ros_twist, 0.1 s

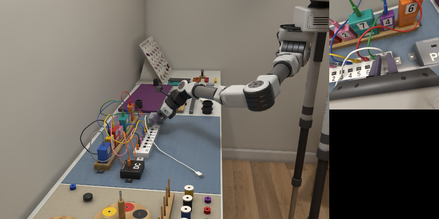R 827 67 808, 70 0 -71, 0 -100 0, 17. Base. Camera 552 1435 1381, 15 -93 -34, -99 -15 -2

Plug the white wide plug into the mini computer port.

twist: {linear: {x: -0.072, y: 0.008, z: 0.070}, angular: {x: 0.00, y: 0.00, z: 0.00}}
gripper: {position: 0.017}
cmd_vel: {linear: {x: 0.000, y: 0.000}, angular: {z: 0.00}}
